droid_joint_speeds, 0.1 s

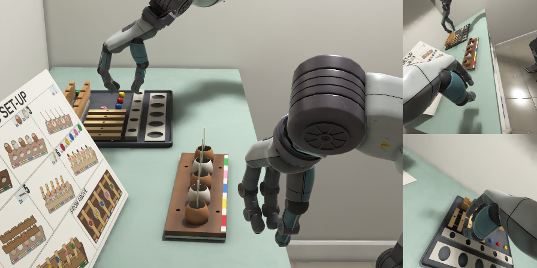R joints 85 59 -89 100 44 -63 70, 753 -351 141, 2 -2 -100, 96 -27 2, 31, tips 21 31 153, 34 85 155, 9 80 154. L joints 48 54 -32 92 94 -82 -60, 638 349 141, 0 0 -100, -15 99 0, 20, tips 21 -38 153, 30 -78 155, 6 -78 154. Torso joints 554. Base. Camera 923 974 559, -25 -89 -38, -96 26 2

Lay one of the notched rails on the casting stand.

[-0.04, -0.04, 0.02, -0.60, 0.31, 0.42, -0.53, 0.81, -0.001, 0.011, 0.000, 0.000, -0.013, 0.000, 0.000, 0.000, 0.000, -0.02, 0.00, -0.01, -0.01, 0.00, 0.01, -0.01, 0.83, 0.000, 0.000, 0.000, 0.000, 0.000, 0.000, 0.000, 0.000, 0.000, 0.006, 0.000, 0.000, 0.00]
